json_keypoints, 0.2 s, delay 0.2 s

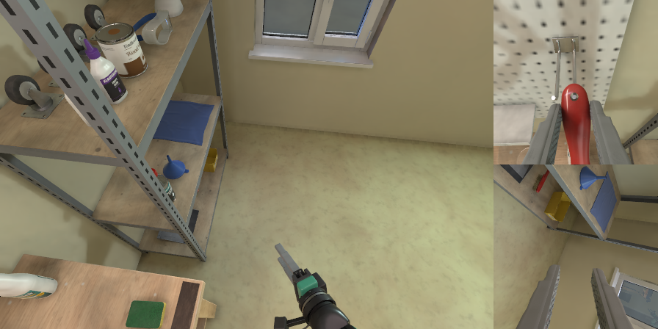R 381 -137 1070, 82 14 -56, 55 9 83, 34. L 517 572 1435, 26 69 -67, 94 -33 2, 30. Base. Camera 268 -17 1709, 53 -13 -84, -24 -97 0
{"right": {"points": [283.3, -153.6, 1137.3, 366.3, -139.6, 1047.7, 396.1, -134.6, 1092.2]}, "left": {"points": [486.0, 488.3, 1515.7, 541.0, 563.3, 1436.0, 493.9, 579.9, 1434.8]}, "base": [0.0, 0.0, 0.000]}

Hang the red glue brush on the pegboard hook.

{"left": {"points": [487.8, 491.5, 1500.3, 539.7, 569.9, 1422.9, 501.4, 583.5, 1421.7]}, "base": [-0.1, -0.1, 0.000]}
